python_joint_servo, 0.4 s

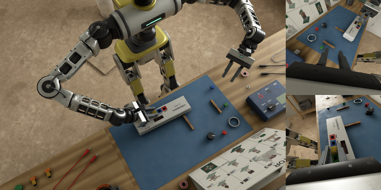R joints 80 73 -109 115 -48 37 -79, 359 -166 910, 6 78 -62, 100 -8 0, 24. L joints 22 62 -22 114 -81 63 -42, 425 198 981, 26 -72 -64, -94 -34 0, 31. Torso joints 435. Base. Camera 767 -363 1958, -43 17 -89, 51 86 -9
right.servo_j([1.394, 1.276, -1.901, 2.005, -0.835, 0.639, -1.382])
right.gripper.move(0.024)
left.servo_j([0.381, 1.087, -0.377, 1.992, -1.407, 1.104, -0.738])
left.gripper.move(0.031)
torso.move(0.435)
base.move(0.000, 0.000, 0.000)

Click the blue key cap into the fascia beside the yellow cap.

right.servo_j([1.417, 1.288, -1.893, 2.019, -0.845, 0.656, -1.352])
right.gripper.move(0.023)
left.servo_j([0.377, 1.074, -0.392, 1.990, -1.412, 1.113, -0.772])
